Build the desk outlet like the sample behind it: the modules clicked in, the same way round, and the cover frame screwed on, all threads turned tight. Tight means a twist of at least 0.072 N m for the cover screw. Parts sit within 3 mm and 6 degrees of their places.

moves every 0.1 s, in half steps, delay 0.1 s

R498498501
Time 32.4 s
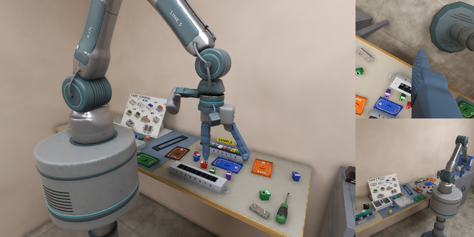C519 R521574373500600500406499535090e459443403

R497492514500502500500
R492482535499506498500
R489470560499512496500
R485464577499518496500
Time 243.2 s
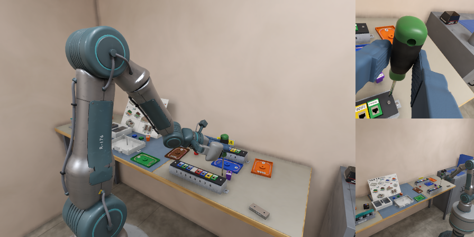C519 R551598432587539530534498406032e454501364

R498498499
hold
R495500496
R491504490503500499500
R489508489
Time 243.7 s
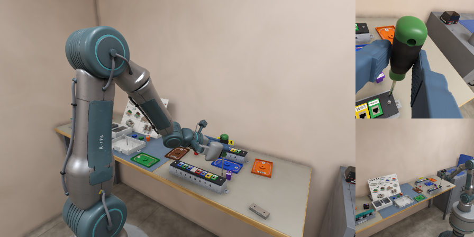C519 R550599431587538531534498406032e454501364

R492510493
R497512497
R498512499
R498512499
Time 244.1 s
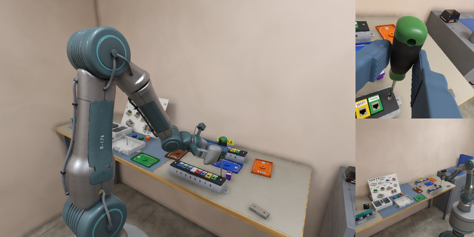C519 R549601431587538531534499406032e456502366

R498508499
R498506499
R498508499
R496510499500506500500
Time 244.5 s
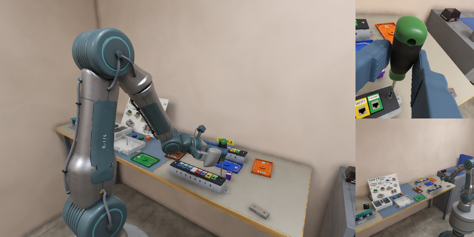C519 R549603431587538531534499406032e457502367

R496510499500518500500
R496510499499526502500
R497510497499528502500
R495510495501528502500
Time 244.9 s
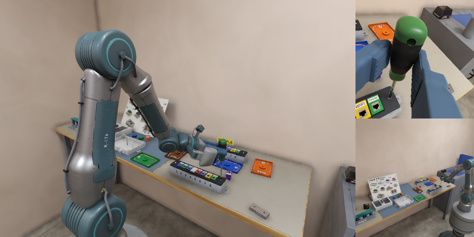C519 R549603430591537517518498402032e458503372

R495510495502528502500
R495510495500530502500
R494510496500530504500
R494510496500532502500
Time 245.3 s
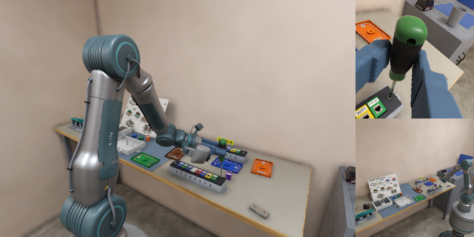C519 R548603430593537497498499400032e459505379

R494510494500536502500
R494510495500540502500
R493510495501540504500
R493510496500540502500
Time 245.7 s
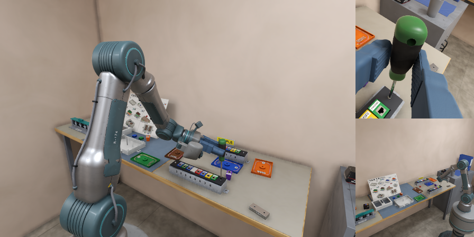C519 R547603430590537477475500403032e461509389

R494510494499542503500
R493510494499542503500
R493510495499542503500
R494510494499534503500
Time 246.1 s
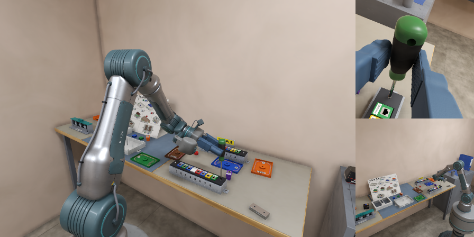C519 R545603430580538453449500414032e465514399

hold
hold
R499510493
hold
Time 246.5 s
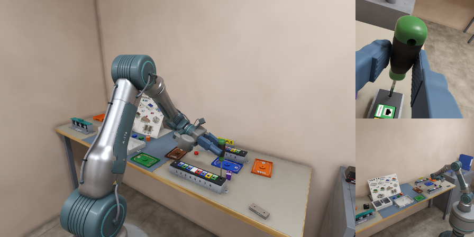C519 R545603430575538445441501419032e466515401

R501508494495500504500
R502504493497494503500
R502500493497490503500
R501494494
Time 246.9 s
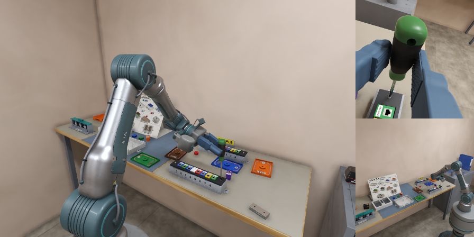C519 R545603430577538449445501417032e466514399

R501482494
R501468492
R503468493
hold
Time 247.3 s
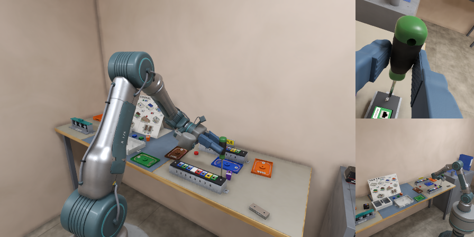C519 R546598429577538448445499417032e465513396

R499494498
hold
hold
hold
R498476497503506505500
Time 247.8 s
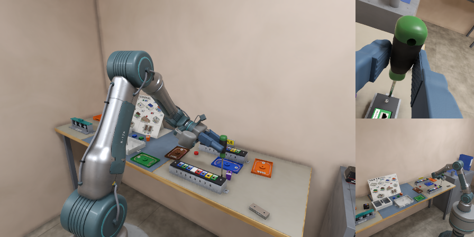C519 R546598429577538448445499417032e465513396

R503454493507512510500
R518434481514520517500
R540434467519526523500
R568446447528536529500
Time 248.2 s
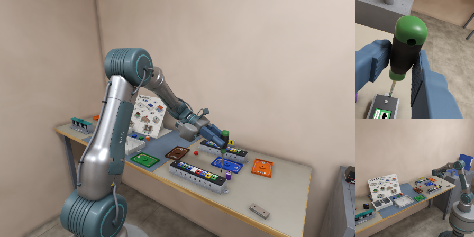C519 R548589427567548444436499423032e466510390

R590466436536544532500
R602486430546552533500
R604498430554556530500
R602508432558560525500
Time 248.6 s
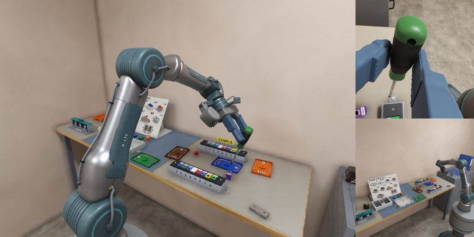C519 R570583413528580447412499453032e482513385

R599518437560560519500
R593540445563562510500
R584562453563564503500
R564590467561564497500
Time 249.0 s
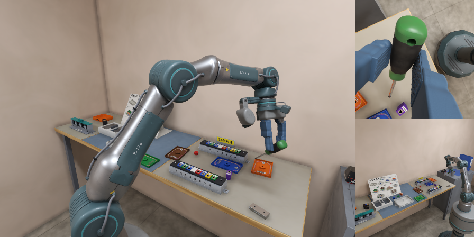C519 R588590403503597475400501490032e501521376

R547612482558564492500
R524626496553562486500
R509628504546560485500
R501618508537550484500
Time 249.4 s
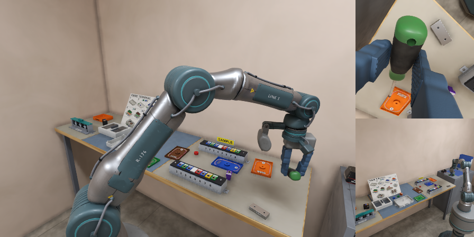C519 R597613399506599513406501535032e504521366

R499604507527540486500
R496584505516526491500
R494562502508514495500
R494534502
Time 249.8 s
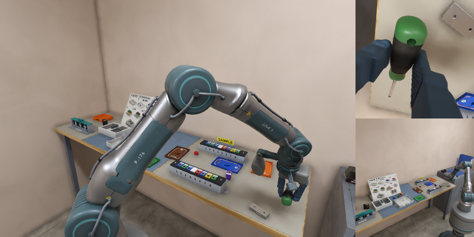C519 R598633400518595526419500558032e506522365

hold
hold
hold
hold
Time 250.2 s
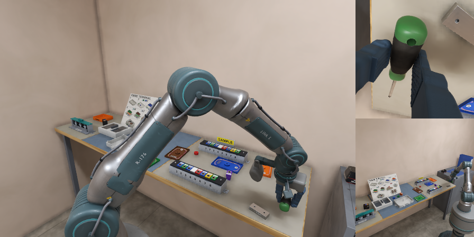C519 R597636400519594527419500559032e506522365

hold
hold
R496498501
hold
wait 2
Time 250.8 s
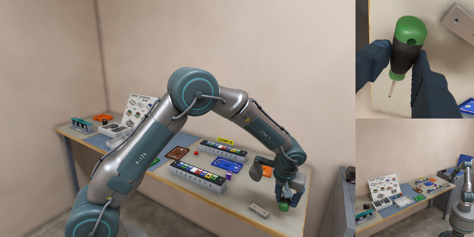C519 R597636400519594527419500559032e506522365

R496504498503500500500
R493514497
R496530498
R497538500
R497542500
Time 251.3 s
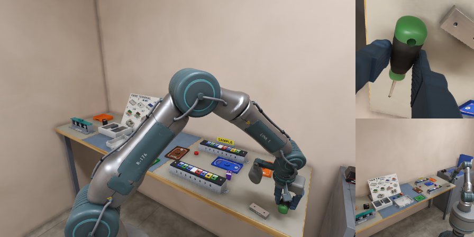C519 R597642400519594528419499559032e509525366

R497538500
R497526500
R497516500
R497508500
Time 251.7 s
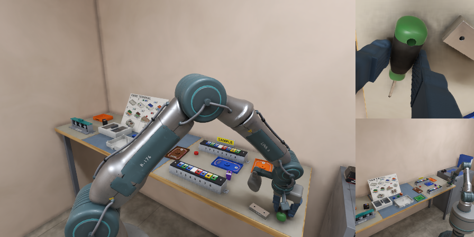C519 R597649400519594528419499559032e512527366

hold
hold
R497498500500500500510
hold
hold
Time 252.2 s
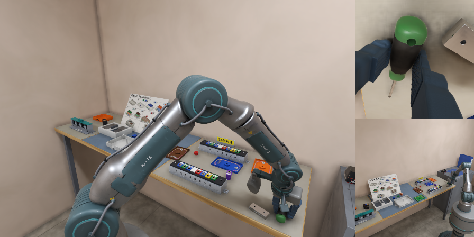C519 R596650400519594528419499559032e512527366

hold
hold
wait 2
R497494500
R496492501500500500503
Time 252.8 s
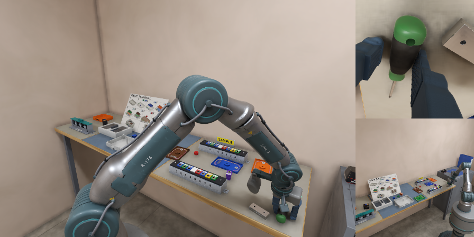C519 R596650400519594528419499559042e512527366

R493486500
R494478499
R497458500
R499442498
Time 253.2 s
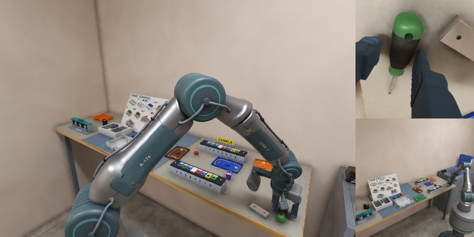C519 R596644401519594528419499559045e510525366

R499440498
R499450498
R503454500
R503452500500500500540
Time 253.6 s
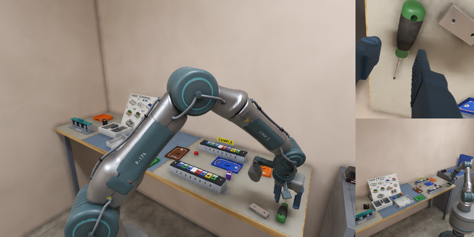C519 R596635401519594528419499559045e506522365

R496450505498496501540
R487448512495488504540
R463442531487476507540
R445434551482466510531
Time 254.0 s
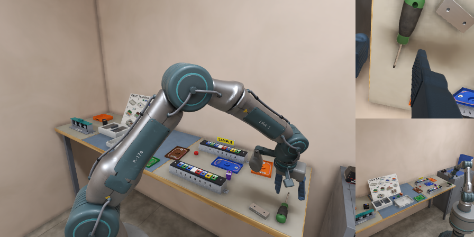C519 R592623405513596524413499549090e502519366

R427428568476456510500
R420430575472450510500
R421434574471450508500
R429442568475458506500
